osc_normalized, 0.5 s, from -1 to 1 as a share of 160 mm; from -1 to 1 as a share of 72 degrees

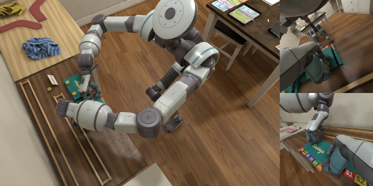R 645 -117 23, -18 62 -77, 96 29 2, 5, tips 27 40 132, 26 78 134, 9 54 91. L 725 -1 25, 0 0 -100, 100 -7 0, 7, tips 26 -38 133, 27 -76 135, 9 -56 79. Camera 874 633 1218, -34 -43 -83, -80 60 1

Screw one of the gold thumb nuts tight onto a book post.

[0.000, 0.000, 0.000, 0.000, 0.000, 0.000, 0.88, 0.000, 0.000, 0.000, 0.000, 0.000, 0.000, 0.000, 0.000, 0.000, -0.012, 0.000, -0.001, -0.003, 0.002, -0.235, 1.00, -0.008, 0.000, -0.004, 0.000, 0.000, 0.000, 0.000, 0.000, 0.000]
